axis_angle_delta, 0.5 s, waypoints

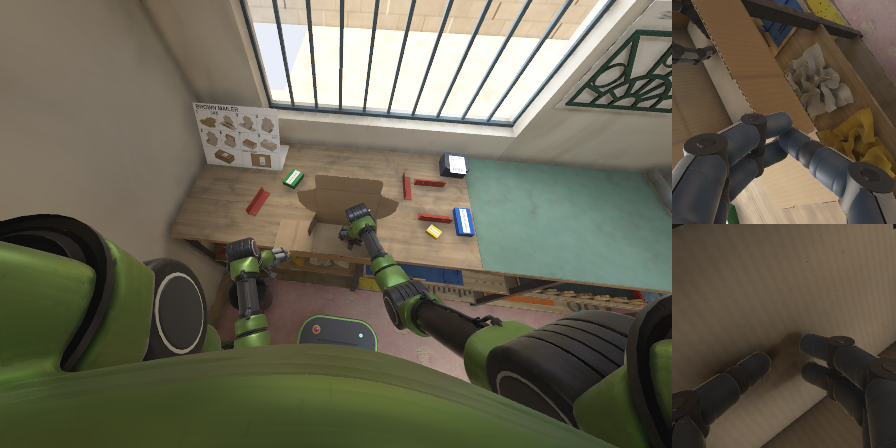R 511 10 25, 13 40 -91, 31 86 42, 21, tips 0 -18 144, 12 19 147, -12 19 146. L 367 244 101, 45 -50 -74, -50 54 -67, 0, tips 0 5 144, 12 -3 146, -12 -3 146. Base. Camera 96 9 948, 46 6 -88, 12 -99 0

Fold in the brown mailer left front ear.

right position: -0.2 0.0 -1.5; rotation: 0.14 -0.70 -0.70 0.3; gripper: 2.7; thumb: 0.0 -0.7 0.3; index: 0.0 0.0 -0.1; middle: 0.0 -0.1 -0.1
left position: 0.0 0.0 0.0; thumb: 0.0 -0.1 0.0; index: 0.0 0.1 0.0; middle: 0.0 0.1 0.0
base: 0.0 0.0 0.0
